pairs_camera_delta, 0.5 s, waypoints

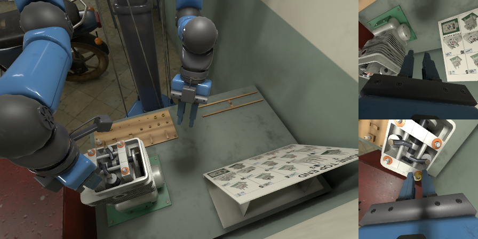R -197 130 403, -1 55 84, 84 46 -30, 19. L 20 2 521, -11 84 54, 97 21 -13, 23. Base. Camera 714, 1 -54 -84

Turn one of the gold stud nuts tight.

R: position x=+0 y=+0 z=-1 rotation rx=+0.8 ry=-33.6 rz=-50.8 | L: position x=+0 y=+0 z=+0 | base forward=+0 left=+0 turn_left=+0.0
